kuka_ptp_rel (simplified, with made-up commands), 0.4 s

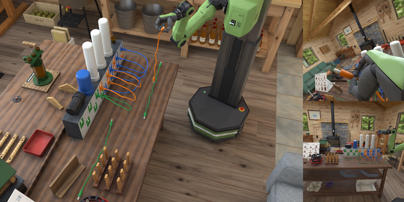R joints 48 21 131 -104 80, 583 -268 1302, 86 28 -43, 39 -90 18, 0, tips 18 38 105, 19 53 107, 7 45 63, -10 43 56. Torso joints 726. Base. Camera 1757 456 2345, -54 -36 -76, -56 83 0

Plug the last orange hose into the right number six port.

PTP_REL {A1 -8.84, A2 5.44, A3 -1.89, A4 -3.38, A5 5.82}
GRIP(0.1)
